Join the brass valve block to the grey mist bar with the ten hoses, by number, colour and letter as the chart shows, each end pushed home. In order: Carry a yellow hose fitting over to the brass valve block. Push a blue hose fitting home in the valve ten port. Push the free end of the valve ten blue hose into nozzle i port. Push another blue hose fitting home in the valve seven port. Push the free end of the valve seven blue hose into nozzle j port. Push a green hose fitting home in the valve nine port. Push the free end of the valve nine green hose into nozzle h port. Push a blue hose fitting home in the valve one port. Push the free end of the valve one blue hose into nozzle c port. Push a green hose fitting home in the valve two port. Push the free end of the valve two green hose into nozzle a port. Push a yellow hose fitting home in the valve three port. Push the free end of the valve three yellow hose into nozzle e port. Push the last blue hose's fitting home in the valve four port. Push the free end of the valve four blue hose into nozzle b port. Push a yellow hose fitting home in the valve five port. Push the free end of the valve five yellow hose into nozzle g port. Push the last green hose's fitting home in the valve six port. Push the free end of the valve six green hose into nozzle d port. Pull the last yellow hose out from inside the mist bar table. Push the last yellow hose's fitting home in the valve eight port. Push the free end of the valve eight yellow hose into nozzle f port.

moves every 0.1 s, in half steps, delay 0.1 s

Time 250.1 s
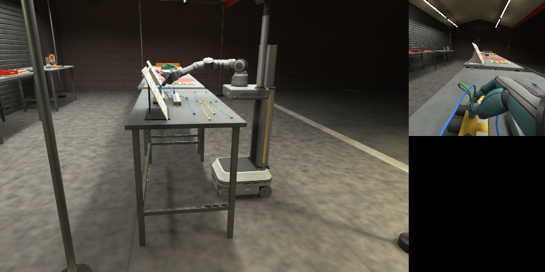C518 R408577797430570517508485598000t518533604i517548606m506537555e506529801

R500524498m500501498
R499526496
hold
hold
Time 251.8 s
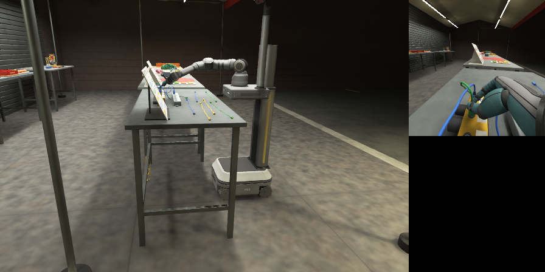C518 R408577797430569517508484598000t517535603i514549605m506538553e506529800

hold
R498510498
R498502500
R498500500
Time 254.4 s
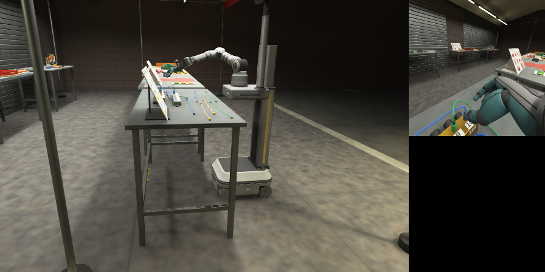C518 R420555804438573471448490585014t513521604i513558605m505537562e533508836

R581504510493424495500e590450520
R571506511492432497500e569464512
R557504511494440499500e558522531
R547506513494448501500
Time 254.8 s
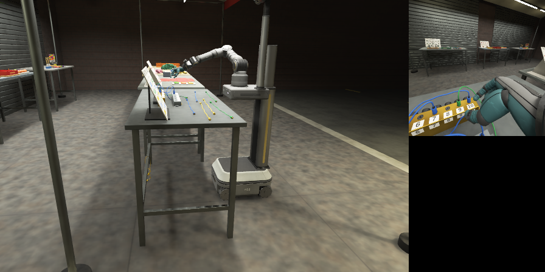C518 R434556805461574445416496554014t513521604i513558605m505537562e547502842

R547518509494442501500
R551532508494434499500
R552546506494426497500
R548558505492422497500
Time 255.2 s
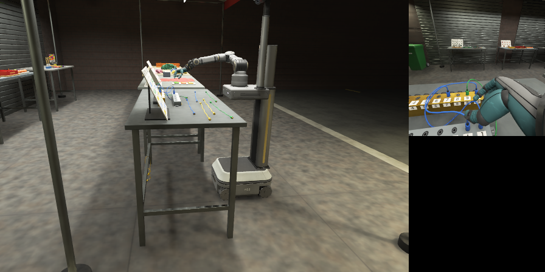C518 R442558807479572434404497528014t513521604i513558605m505537562e554519850

R542568504492422497500
R536578503492422497500e445598474
R532592503492424497500
R528606502494428497500e417552459
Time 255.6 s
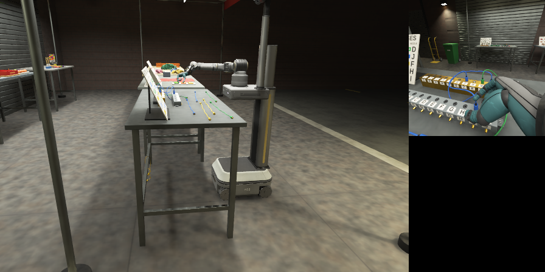C518 R450568808508570429401499489014t513521604i513558605m505537562e551539849

R524606504496442497500e431534461
R518596503498462498500e452520470
R512572502e472510484
R508550501e489506492
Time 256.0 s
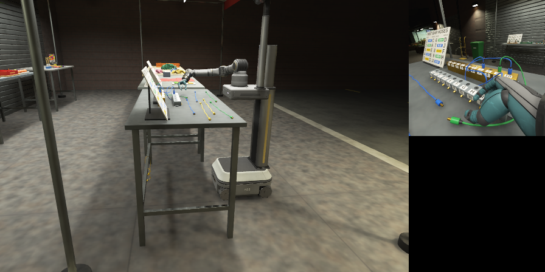C518 R455583808532568433410500457014t513521604i513558605m505537562e540546844

R504528501e494496499
Re498498500
hold
hold
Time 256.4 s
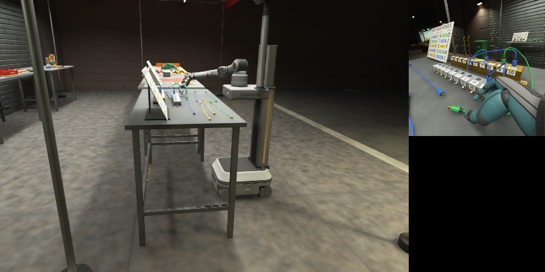C518 R456590809534567435411500454014t513521604i513558605m505537562e539547843

R500500500
hold
R500500498
R504504488500498500500
R510510477500494500500
R516518462498492500500
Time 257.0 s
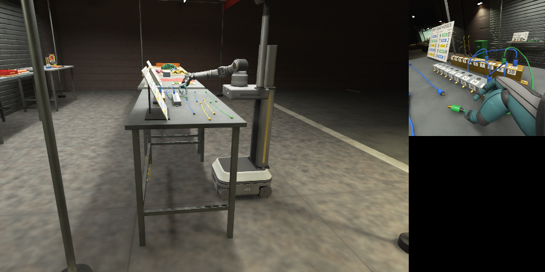C518 R456590808534568435411500454014t513521604i513558605m505537562e539547843

R519524454498490502500e504500503
R519528456498490502500
R516530464
R510528477500496500500
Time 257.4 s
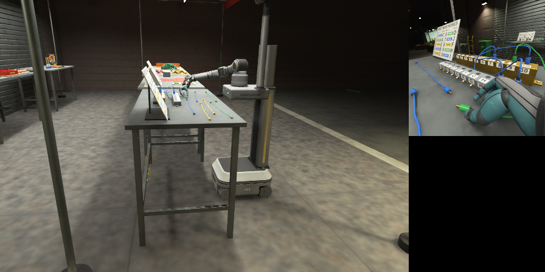C518 R459593802537567436414500450014t513521604i513558605m505537562e539547843

R506524485
R503516492e496498499
hold
hold
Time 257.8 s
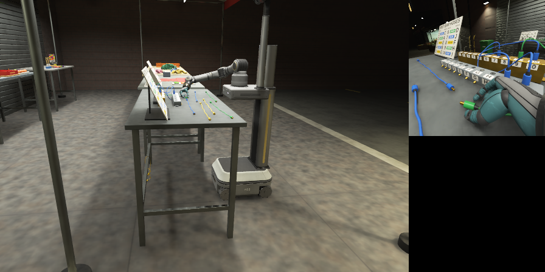C518 R460597799538567436414500448014t513521604i513558605m505537562e539548843

hold
Rt500506499i501495499m500500499
Rt500510498i501490498m500500497
Rt500514497i501487497
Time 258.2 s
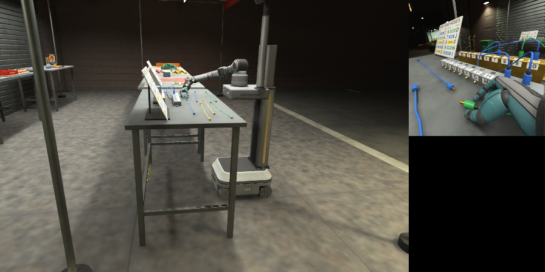C518 R460597799538567436414500448013t514522604i513557605m505537562e539548843

R500502500t500512496i501488496m500500497
Rt500505499i501495499m500500497
Rt500502500i501498500
Rm500500497
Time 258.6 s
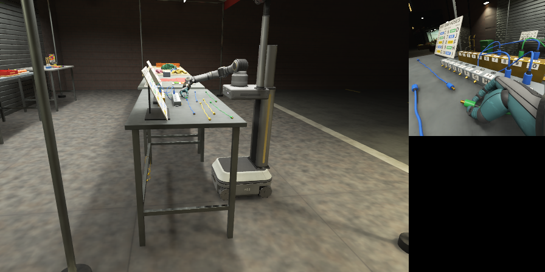C518 R460598799538567436414500448002t514529603i513550604m505537558e539548843

Rt499504499i500495499
Rt499506498i500493498m500500498
R500498498t500507498i501492497m500500498
R500496498t500509497i502491497m500500498
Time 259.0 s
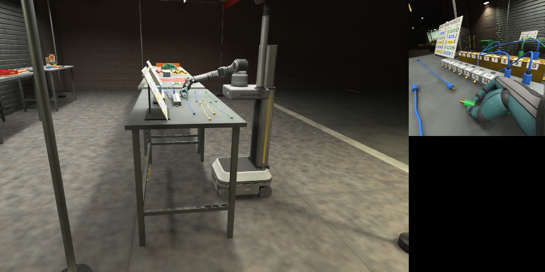C518 R460598799538567436414500448003t514528603i513551604m505537555e539548843

R500484500t500510496i502490496m500501498
R500472500t500505498i501495498
R500462500t500502499i500498499
R500458500t500502500
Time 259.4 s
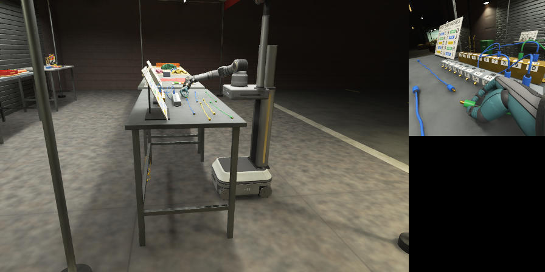C518 R461595799538567436414500448003t513528603i514551604m505538553e540547843

R498466500t500503500i500497500
Ri500496499
Rt500504499
Rt500505499i500495499
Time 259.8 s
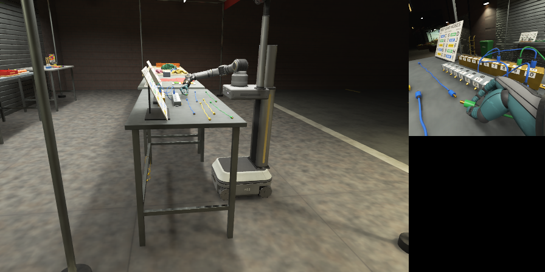C518 R460591799538567437414500448004t513528604i514551604m505538553e540544844

hold
Rt501505499
R500498500t501506498i501493498
R500490500
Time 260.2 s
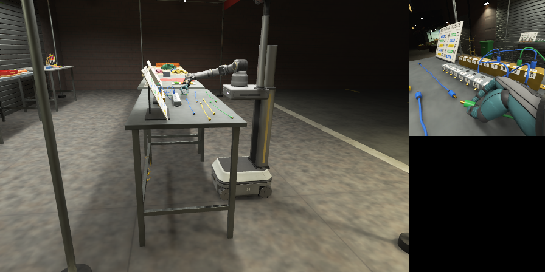C518 R460590799538567436414500448003t513529604i513551605m505538553e540544844

R498476500500498502500t500507498i501492497
R494440497505494509500
R493406495511490518500i501492498e504452511
R491392495520484531500t501507498i501493498e510446512
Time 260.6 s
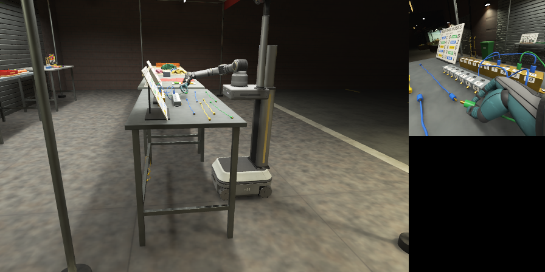C518 R460586799538568438415498447003t513528604i513550604m505538553e540542845

R491396493526480542500
R491410493531476549500
R491420491532474553500
R489426490534472554500
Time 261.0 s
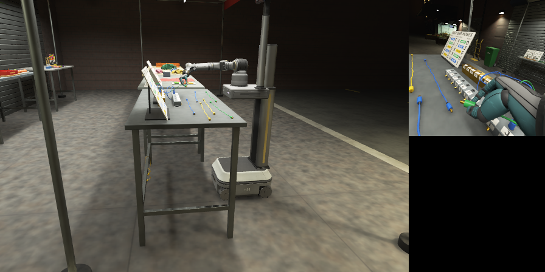C518 R459572799529581449421490439003t513529604i513550605m505538553e542534846

R486430488534472554500
R480434487534472554500
R474438486534472556500
R464448482532472555500
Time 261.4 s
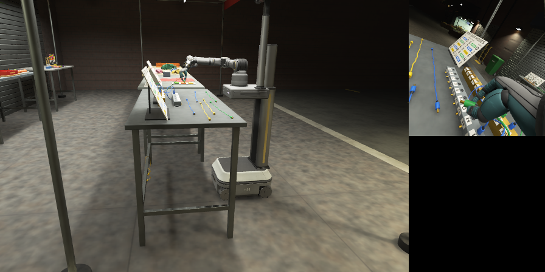C518 R456562798510594468435481426003t513529604i513550605m505538553e543527847

R456462481532472555500e485490492
R449482478534472556500e475498488
R445500477534472556500t501509497i502491497e475508488
R449518478534472556500t501511497i502490497e485518494
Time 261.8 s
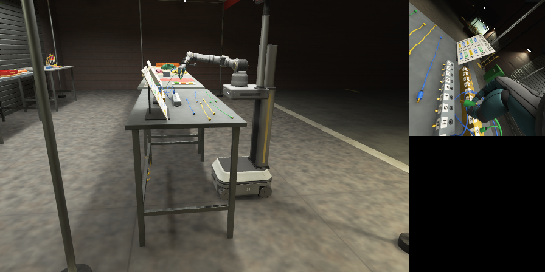C518 R449555796485598484453479414003t513528604i513550605m505538553e541524846

R454536481534472556500t501513496i502488496
R466552485534474556500t501514495i502486494
R477564489534474556500t501512496i502487495
R485580492534474556500t501510497i501489496
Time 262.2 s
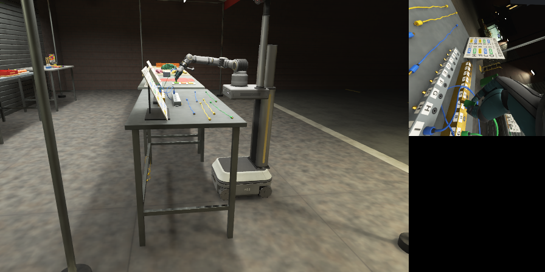C518 R440560793455589498475485404002t513529604i514550605m505538553e539527845

R491590493532474553500t501506498i501493498
R495592493526480540500t501507498e517560505
R499584496516486527500
R499564496t500507498
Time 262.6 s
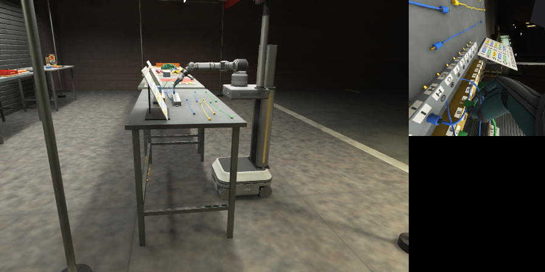C518 R438573792433574504490496401003t514529604i514550605m505538553e542535846

R500546498
R500526500
R500514500
hold
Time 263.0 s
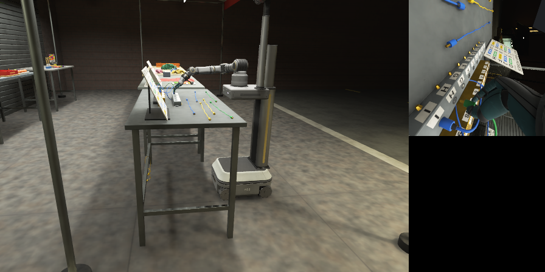C518 R438580792430571504492498400003t514529604i514550605m505538553e543540846

hold
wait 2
R500504500503500505500
R500506500504500511500
R500510500504500513500
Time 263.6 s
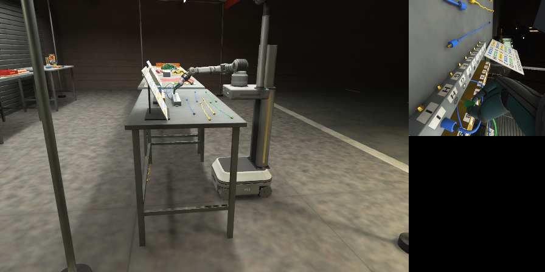C518 R438581792430571504492498400003t514529604i514550605m505538553e543541846

R500508500504500513500
R500510500
R500512498
R500512498
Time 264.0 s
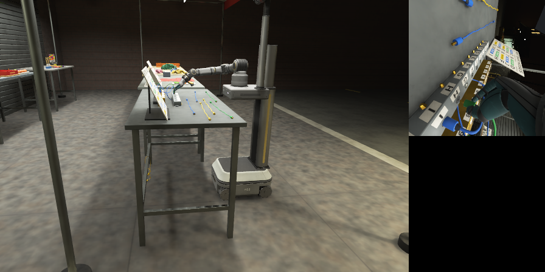C518 R438582792426567505492499400003t514529604i514550605m505538553e544541847

R500512500
R500508500
hold
hold
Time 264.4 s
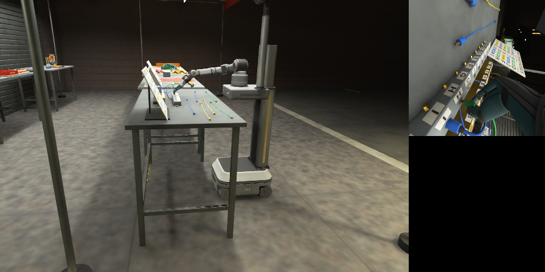C518 R438584792425566506492500400003t514529604i514550605m505538553e544542847

hold
R498506500
R498508500t502510497i501490496
R498512500t502512496i501488495
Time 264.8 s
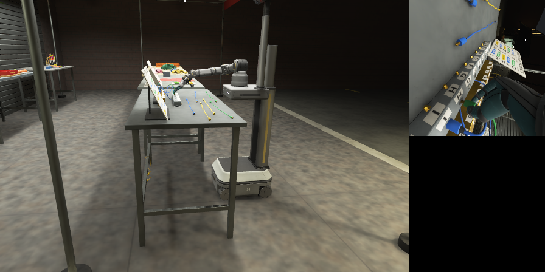C518 R438584792425566506492500400003t513529604i514550605m505538553e544542847

R500514500t503514496i502486495
Rt503516494i503485494
Rt503518493i503483493
Ri503482492
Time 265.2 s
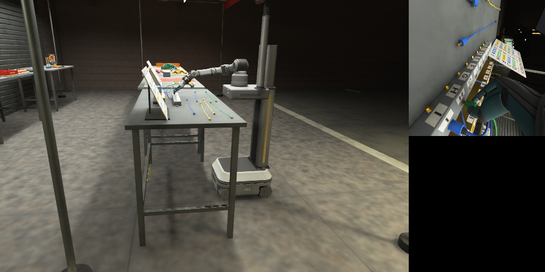C518 R438585792425566506492500400002t513530604i514550605m505538553e544543846

Rt504517493
hold
hold
R498502500t502509497i502490497
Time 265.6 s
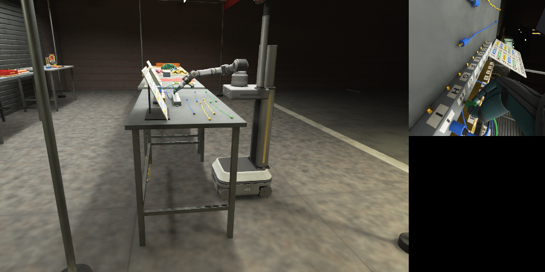C518 R438585792425566506492500400001t513530604i513550605m505538553e544543846

R498500500t499500500i500500501
R498498500498500498500t500499500i500501500
R498496500496500497500
R498492500491500491500
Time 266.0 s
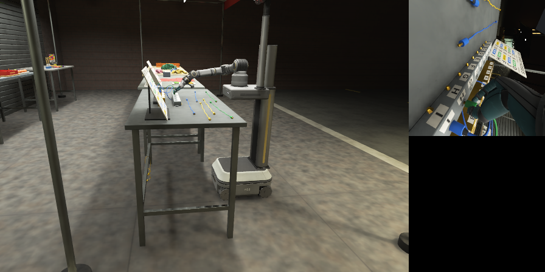C518 R438585792425566506492500400004t512528604i513552606m505538553e544543847

R496488501488498486500
R496486501483498479500
R494484501481498477500
R494484501481498477500
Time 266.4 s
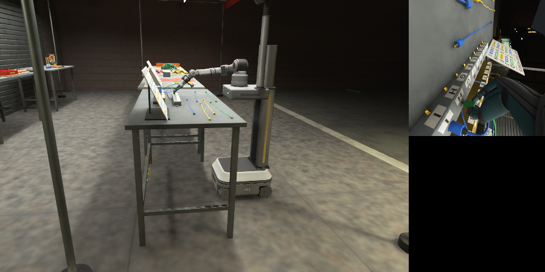C518 R438584792429571502493495400004t513528604i513552605m505538553e543544846

R494484501481498479500
R496488499486498484500t500502500
hold
Rt500501500i500499500
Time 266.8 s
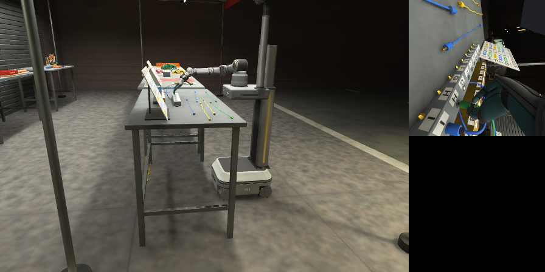C518 R438582792438578494493486401004t513528604i513551605m505538553e541544844

hold
hold
R496500501t500501501i500500501m500499510
Rt500502501i500497501
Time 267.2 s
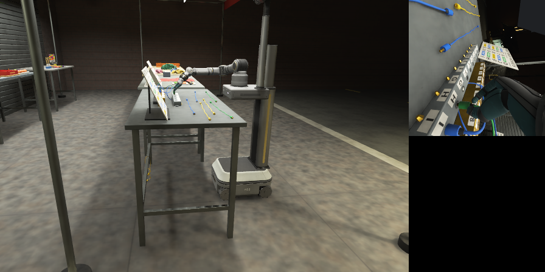C518 R438582792440579492493485401003t513529604i513551605m505538553e540544844

Rt500501500
R496500499t500503499i500497499m500500501
Rt500502500i500498500m500500501
Rt500502500
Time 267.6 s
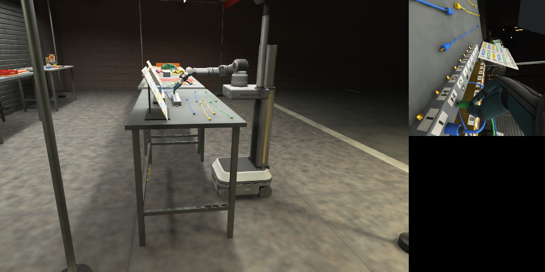C518 R437582792440579493493485401000t512530604i513548605m505537562e540544844

R500502500i500498500
R500506502t501504498i501496498m500500498
R500510502t501503499i501497499
R500514502t501504499i501496499m500500497
